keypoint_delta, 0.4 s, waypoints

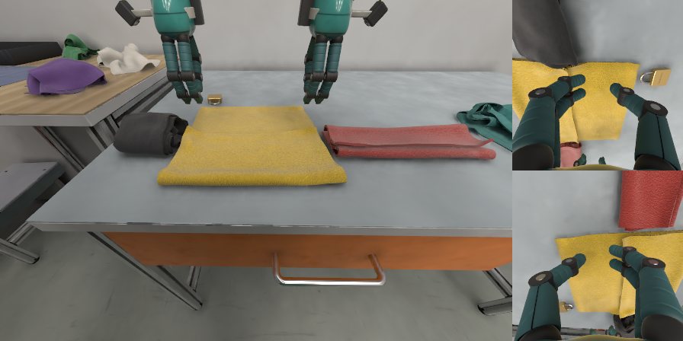R 112 117 368, -1 100 6, 0 6 -100, 34, tips 0 -26 145, 12 24 147, -12 25 147. L -124 116 366, 1 100 5, -1 -5 100, 35, tips 0 27 145, 12 -26 147, -12 -25 147. Base. Head 0 43. Camera 350, 0 68 73, 100 0 0

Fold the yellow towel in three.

R496524567500506484500496475t500500500i500500499m500500499 L497524565501505476501497485t500499500i500500500m500501500 B500500500 E500499
